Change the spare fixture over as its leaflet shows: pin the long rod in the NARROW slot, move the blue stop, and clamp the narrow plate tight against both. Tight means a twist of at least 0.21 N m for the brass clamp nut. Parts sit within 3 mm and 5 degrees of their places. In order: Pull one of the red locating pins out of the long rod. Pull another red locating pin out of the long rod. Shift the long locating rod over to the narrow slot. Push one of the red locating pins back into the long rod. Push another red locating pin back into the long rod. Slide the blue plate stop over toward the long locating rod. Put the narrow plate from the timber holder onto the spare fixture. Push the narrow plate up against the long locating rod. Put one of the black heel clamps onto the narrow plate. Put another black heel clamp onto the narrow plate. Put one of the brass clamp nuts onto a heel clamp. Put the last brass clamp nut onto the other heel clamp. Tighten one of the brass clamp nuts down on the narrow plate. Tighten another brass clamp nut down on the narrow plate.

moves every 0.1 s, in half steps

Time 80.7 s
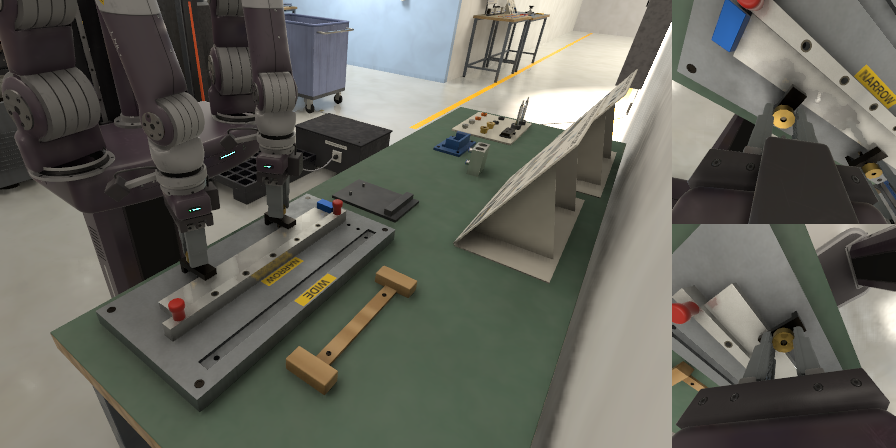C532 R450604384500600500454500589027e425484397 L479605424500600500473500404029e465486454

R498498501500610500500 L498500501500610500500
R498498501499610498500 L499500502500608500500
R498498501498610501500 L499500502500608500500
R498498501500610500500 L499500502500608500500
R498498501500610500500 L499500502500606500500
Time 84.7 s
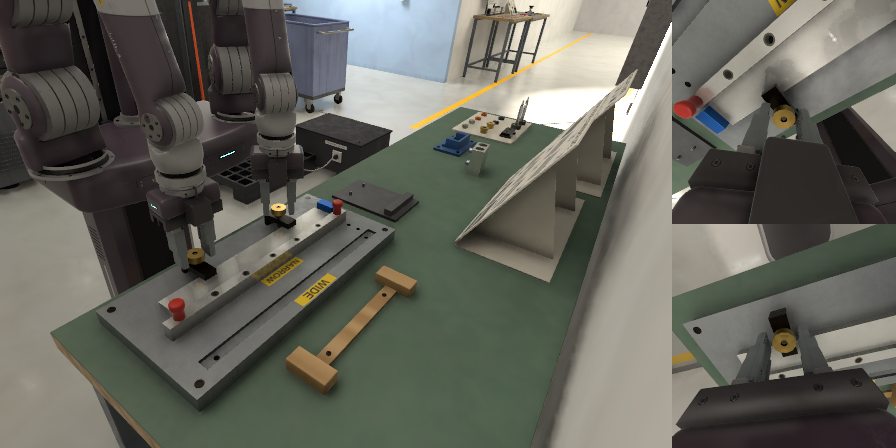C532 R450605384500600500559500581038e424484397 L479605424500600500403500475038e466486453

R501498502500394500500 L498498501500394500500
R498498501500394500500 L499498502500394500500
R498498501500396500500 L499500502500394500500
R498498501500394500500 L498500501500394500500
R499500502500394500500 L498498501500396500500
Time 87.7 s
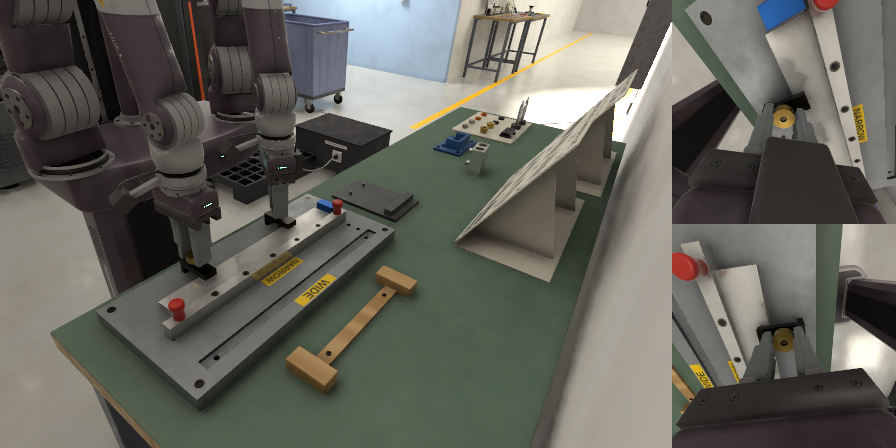C532 R450604384500600500422500563027e424484397 L479605424500600500521500402029e466486453

R500500500500606500500 L498500501500606500500
R500500500500604500500 L498500501500604500500
R500500500500604500500 L498500501501604502500
R500500500498606501500 L498500501501606502500
R500500500498604501500 L499500502500606500500
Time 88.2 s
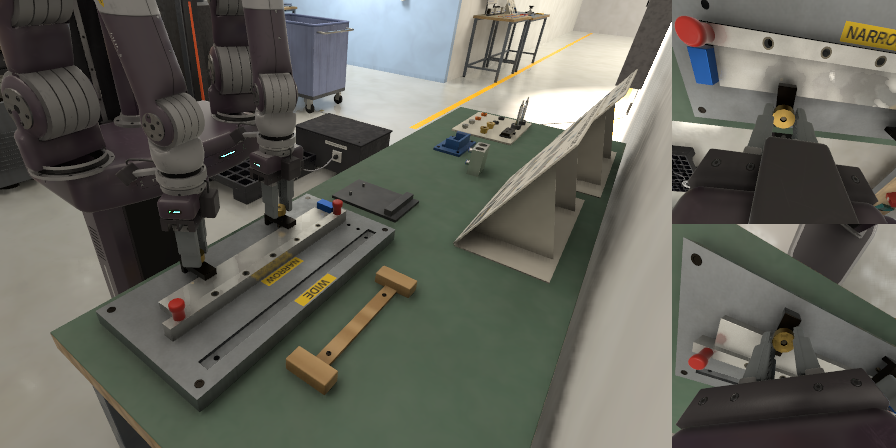C532 R450605384499600500509500600027e424484397 L479605424500600500430500428029e466486453

R500500500499604498500 L499500502500604500500
R500500500499604498500 L499500502500604500500
R500500500498606501500 L499500502500604500500
R500500500498606501500 L499500502500606500500
R500500500500606500500 L499500502500606500500
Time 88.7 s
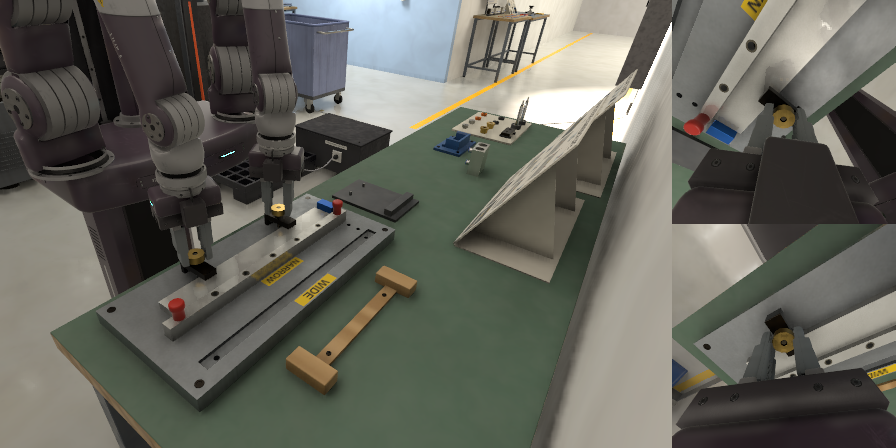C532 R450605384500600500587500549027e424484397 L479605424500600499401500517029e466486454

R500500500499606498500 L499500502502606499500
R500500500498606499500 L499500502502606499500
R500500500498606501500 L499500502500606500500
R498500501498604501500 L499500502500604500500
R498500501498604501500 L501500502500606500500
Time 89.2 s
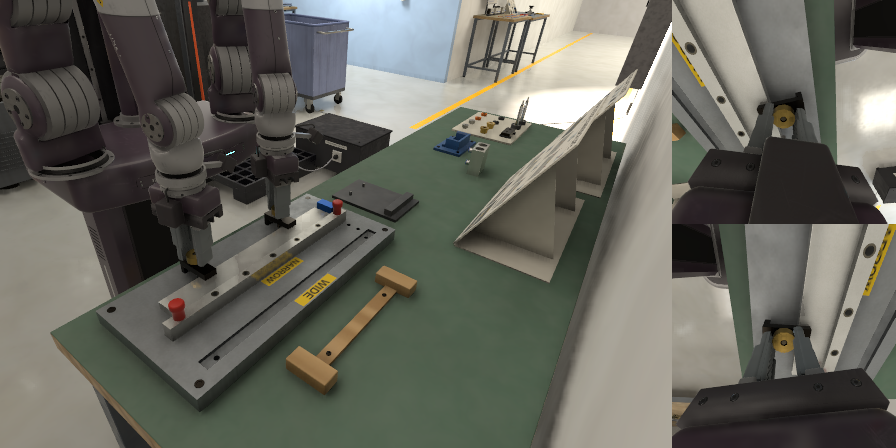C532 R450605384500600500589500455027e424484397 L479605424500600500459500591029e466486453

R498500501500606500500 L501500502500606500500
R500500500500606500500 L501500502500606500500
R500500500498606501500 L501500502500606500500
R500500500498604501500 L501500502500604500500
R498500501498598501500 L500500500500598500500
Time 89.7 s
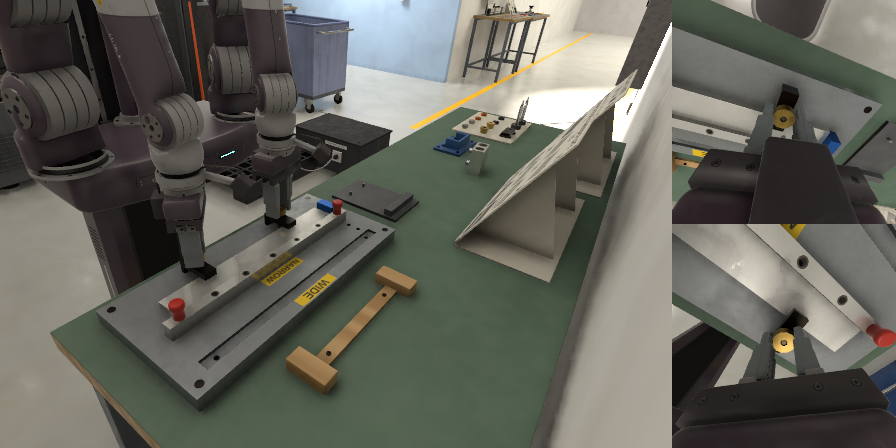C532 R450605384500600500512500401027e424485397 L479605425500600500553500585029e466486453

R498500501498562501500 L500500500500562500500
hold
hold
R500500500500500500500
hold
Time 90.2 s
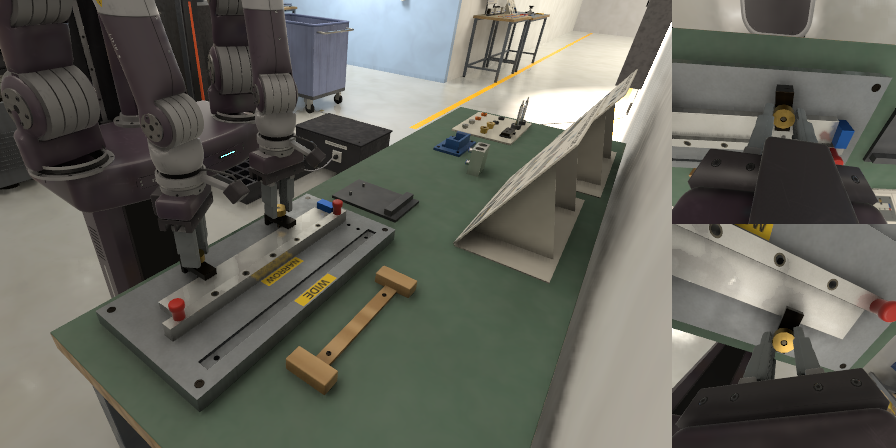C532 R450605384500600500493500400027e424485397 L479605425500600500568500574029e466486453

hold
R500500500500500500511 L500500500500500500510
L500500500500500500509
hold
R499498502 L499498502
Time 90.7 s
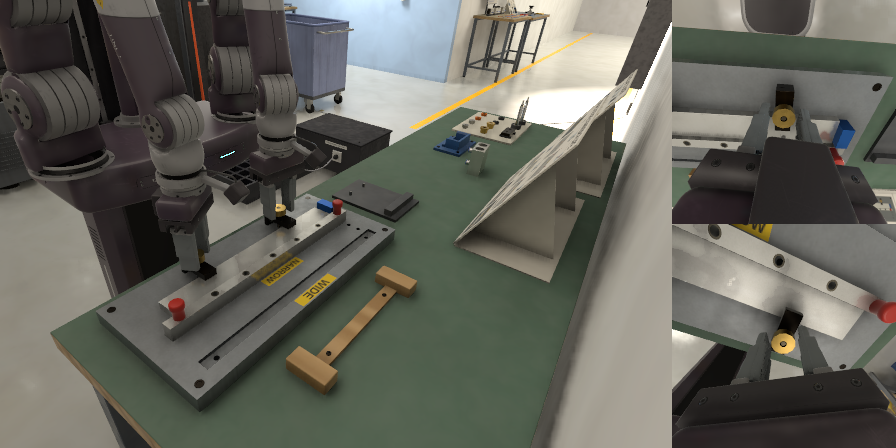C532 R451605384500600500493500400038e424485397 L479606424500600500568500574038e466486453

R497498503500492500500 L499498502500494500500
R499498502500456500500 L499498502500456500500
R498498501500418500500 L499498502499416498500
R498498501500398500500 L498498501499398498500
R499498502500394500500 L498498501500396500500
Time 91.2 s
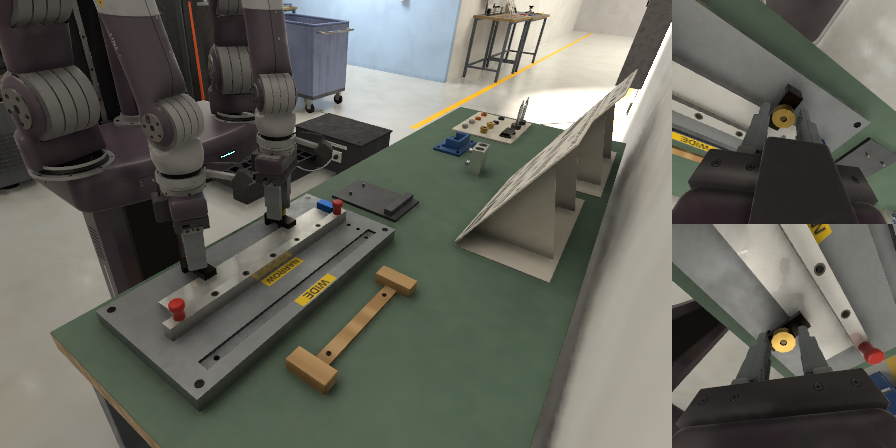C532 R450605384500600500552500415038e424485397 L479605424500600500513500599038e466486454

R501500502500394500500 L499500502500396500500
R500500500500396500500 L499500502500396500500
R498498501500396500500 L498498501500396500500
R499498502502394499500 L498498501500394500500
R499498502502394499500 L498498501500394500500
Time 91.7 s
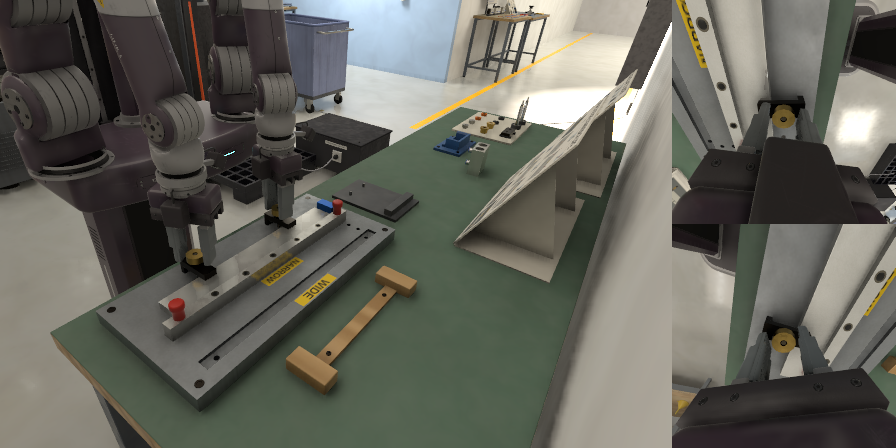C532 R450605384500600500600500496038e424485397 L479605424500600500425500567038e466486454

R498498501500396500500 L501500502500394500500
R498498501500396500500 L501500502500394500500
R499500502500396500500 L499500502500396500500
R499500502500394500500 L498498501500394500500
R498498501500394500500 L498498501500394500500
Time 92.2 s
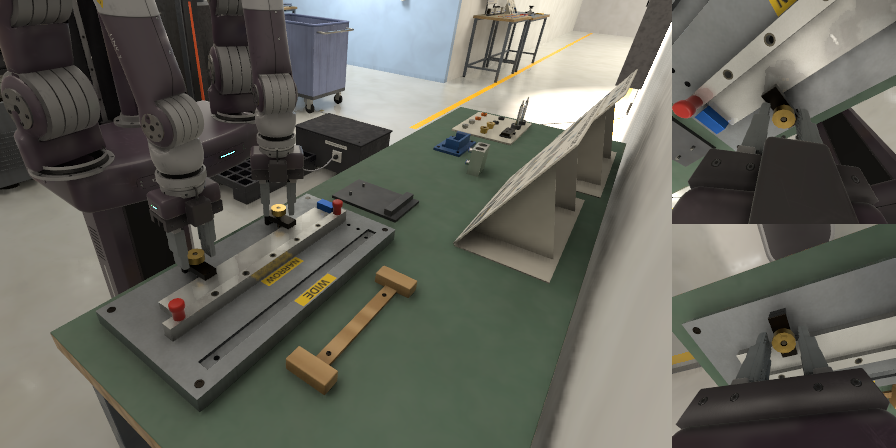C532 R450605384500600500559500581038e424485397 L479605424500600500403500474038e466486454

R500498500500396500500 L499498502500396500500
R501498502500396500500 L499498502500396500500
R499498502500394500500 L499500502500396500500
R498498501500394500500 L498500501500394500500
R498500501500394500500 L498498501500394500500
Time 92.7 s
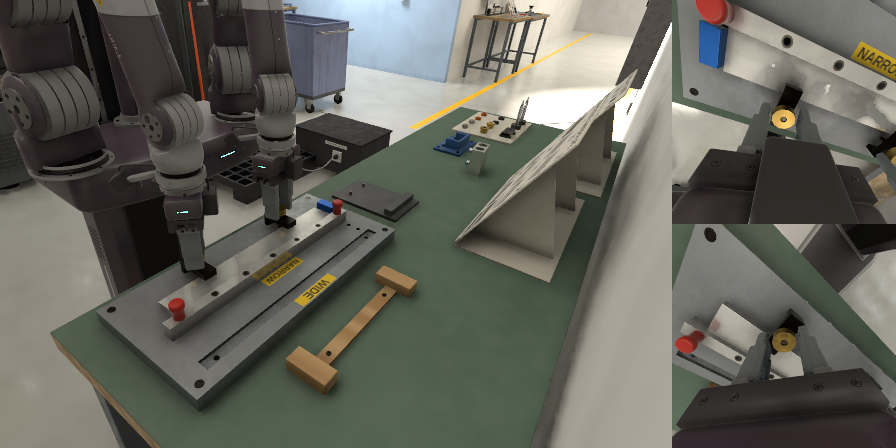C532 R450605384500600500466500594038e424484397 L479606424500600500468500405038e466486453

R498500501500396500500 L498498501500396500500
R499498502500396500500 L499498502500396500500
R501498502500394500500 L499500502500394500500
R501498502500394500500 L499500502499394498500
R498498501500396500500 L500498500499396498500
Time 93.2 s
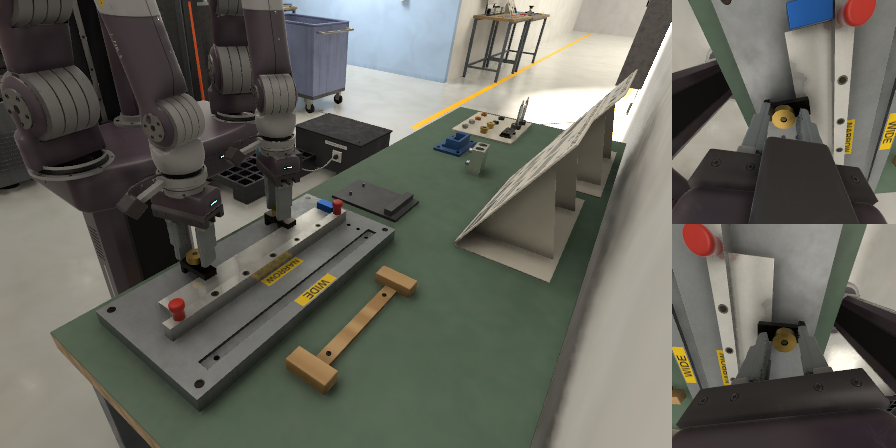C532 R451605384500600500406500533038e424485397 L479606425500600500552500415038e466486453

R498498501500394500500 L500498500500394500500
R498500501500396500500 L499498502500396500500
R499500502499394498500 L499500502499396498500
R499498502499402498500 L498498501499402498500
R498498501500440500500 L498498501500438500500
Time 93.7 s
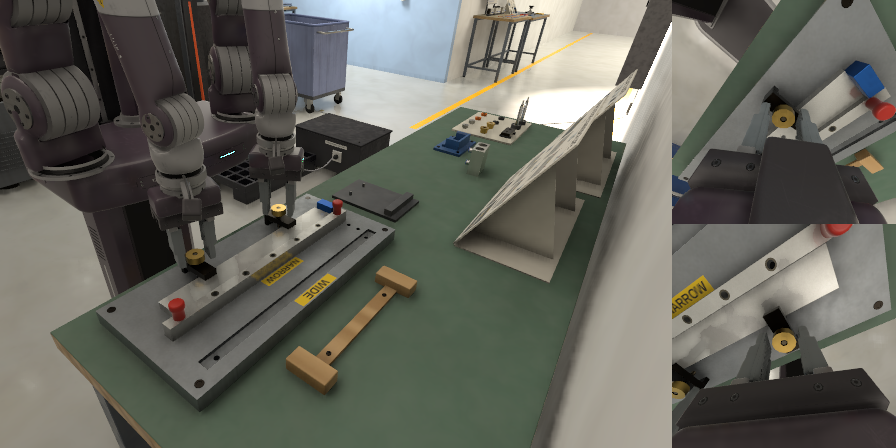C532 R450605384500600500423500437038e424484397 L479605424500600500600500500038e466486454

R500498500500478500500
hold
R499498502500500500462 L499500502500500500462
R499498502500502500500 L499498502
hold
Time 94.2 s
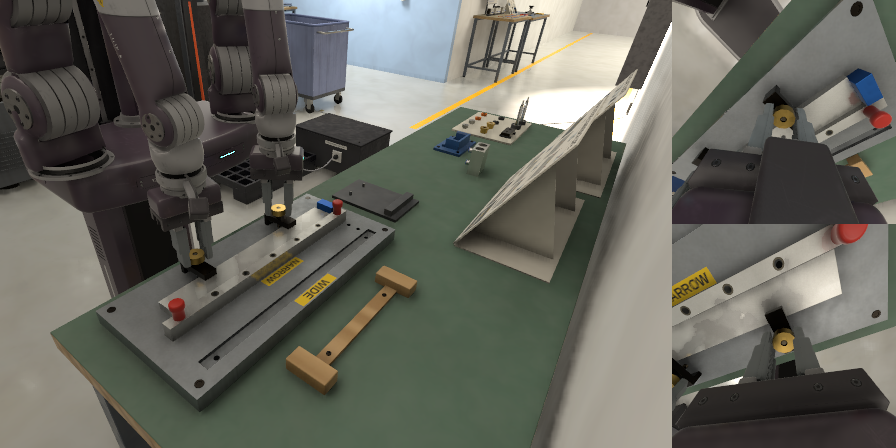C532 R450605384500600500425500434027e424484397 L479606424500600500600500504029e466486454

hold
R498498501500508500500 L498498501500508500500
R498500501500544500500 L498498501500544500500
R498500501500582500500 L498498501498584501500
R498500501500602500500 L498498501498602501500
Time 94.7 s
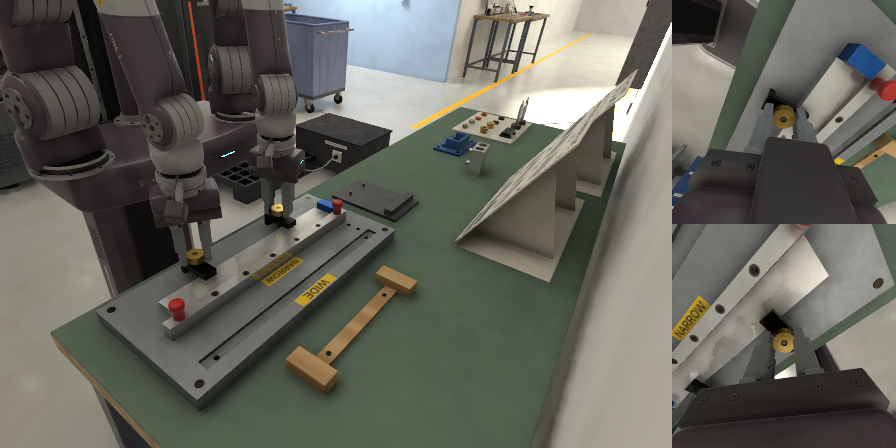C532 R450605384500600500405500469027e424484397 L479606424500600500593500464029e466486454

R499500502500604500500 L499498502500604500500
R499500502500606500500 L499498502500606500500
R499500502500606500500 L499498502500606500500
R500500500498604501500 L498498501500604500500
R500500500498606501500 L498498501500606500500
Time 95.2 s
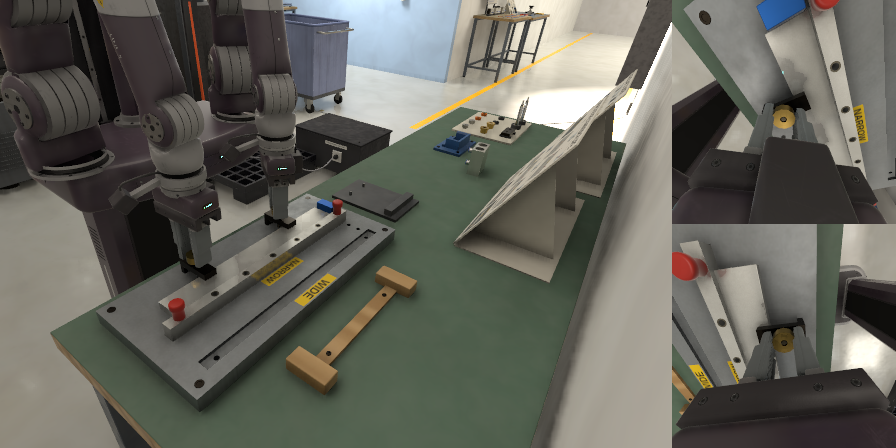C532 R450605384500600500421500562027e424485397 L479606424500600500522500402029e466486454

R500500500500606500500 L498498501500606500500
R501500502500606500500 L498498501500606500500
R501500502500606500500 L498498501500606500500
R500500500499606498500 L498498501500604500500
R500500500499604498500 L498498501501604502500
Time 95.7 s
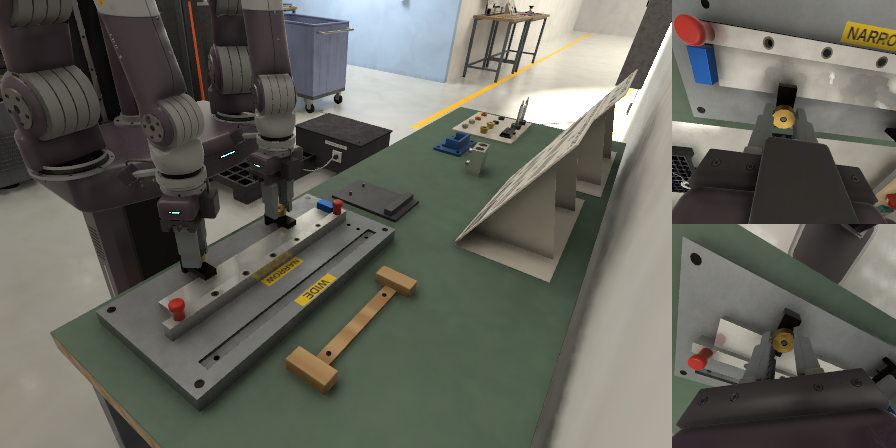C532 R450605384500600500508500600027e424485397 L479606424500600500431500428029e466486454

R500500500500604500500 L498498501501606502500
R500500500500606500500 L498498501500606500500
R500500500498606501500 L498498501500606500500
R500500500498604501500 L498498501500604500500
R500500500498606499500 L498498501500604500500
